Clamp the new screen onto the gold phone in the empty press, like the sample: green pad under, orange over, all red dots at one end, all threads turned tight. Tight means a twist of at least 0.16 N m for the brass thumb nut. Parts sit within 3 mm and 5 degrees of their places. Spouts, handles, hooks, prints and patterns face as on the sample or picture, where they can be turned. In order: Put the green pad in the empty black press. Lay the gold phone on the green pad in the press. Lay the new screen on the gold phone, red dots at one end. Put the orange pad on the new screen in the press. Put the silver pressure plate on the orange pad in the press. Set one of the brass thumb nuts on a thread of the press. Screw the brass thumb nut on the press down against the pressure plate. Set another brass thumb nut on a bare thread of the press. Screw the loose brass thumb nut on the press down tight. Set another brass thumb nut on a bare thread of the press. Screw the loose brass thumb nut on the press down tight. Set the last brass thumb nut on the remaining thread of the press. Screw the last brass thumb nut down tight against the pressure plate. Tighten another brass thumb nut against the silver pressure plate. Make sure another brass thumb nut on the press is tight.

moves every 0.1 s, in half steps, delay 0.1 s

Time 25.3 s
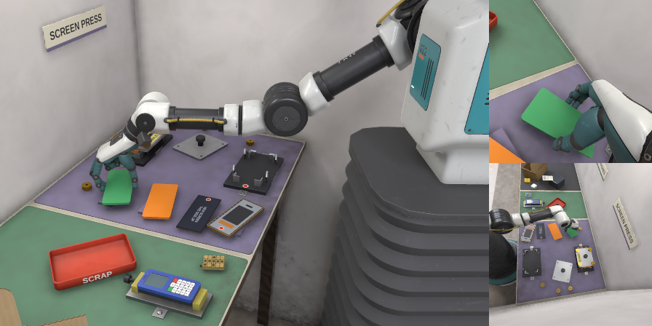C530 R428663502500600500401500487062t516500625i523579625m506577625r490543556l478541551e529603492

R504464498t499512501i500497500m500489498
R504464498
R504468498
R502480499
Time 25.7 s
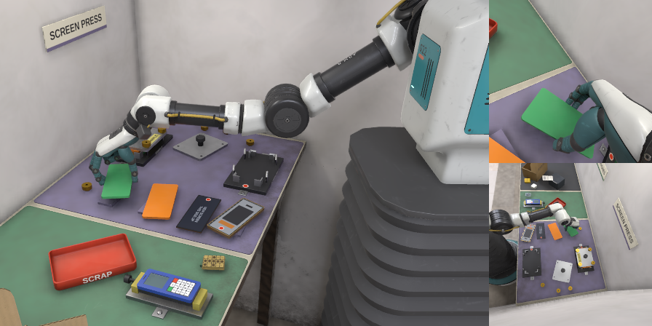C530 R428657502500600500401500487062t515500625i523577625m506576626r490543556l478541551e530604493

hold
hold
hold
hold
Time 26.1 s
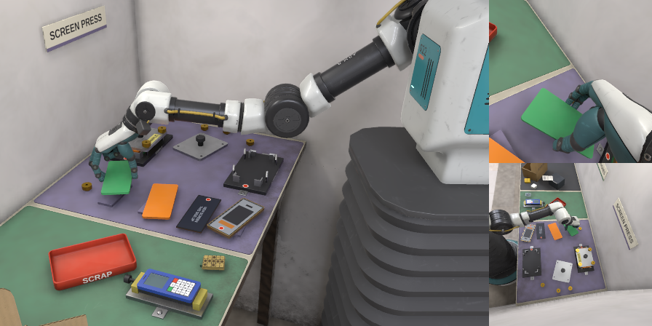C530 R428656503500600500401500487062t515500625i523577625m506576626r490543556l478541551e530604493

B500506496
B499517489
R503494494500500500500 B498530482
R504492487 B497541476
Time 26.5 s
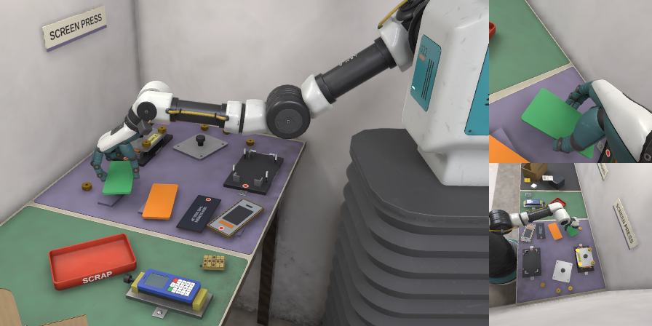C530 R430656502500600499401500490062t515500625i523577625m506576626r490543556l478541551e532604488

B497549470
B497555466
B498559464
B498560463
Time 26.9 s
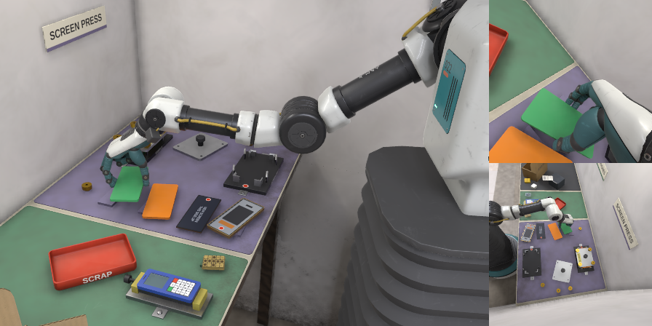C530 R438655493500600500400500499062t515500625i523577625m506576626r490543556l478541551e538604471

B498557465
B497552468
B497545472
B498536477
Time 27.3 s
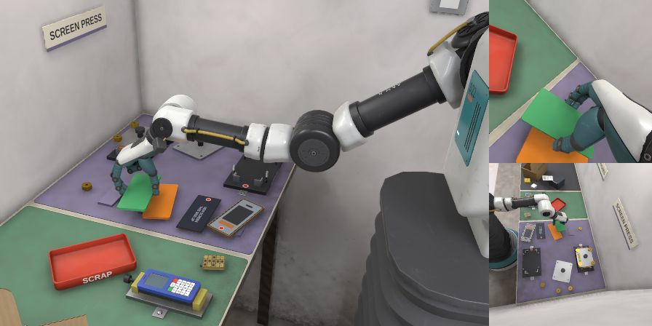C530 R445656486500600500400500509062t515500625i523577625m506576626r490543556l478541551e542604457

B499526484
B499514492
hold
hold
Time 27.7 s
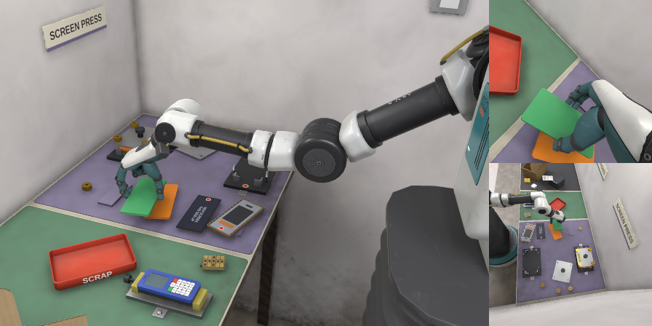C530 R447655483500600500401500513062t515500625i523577625m506576626r490543556l478541551e543604448

hold
hold
hold
hold
